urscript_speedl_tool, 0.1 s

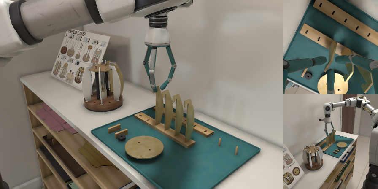R 50 311 800, 0 100 0, 64 0 -77, 20, tips 0 -16 200, 15 8 200, -15 8 200. Base. Camera 478, 0 39 92, 100 1 0

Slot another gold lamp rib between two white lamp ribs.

speedl(in_tool([0.000, 0.000, 0.000, 0.00, 0.00, 0.00]), a=5)
rq_move(225)
set_thumb([0.000, 0.010, 0.000])
set_index([0.000, 0.000, 0.000])
set_middle([0.000, 0.000, 0.000])
set_base([0.000, 0.000, 0.00])
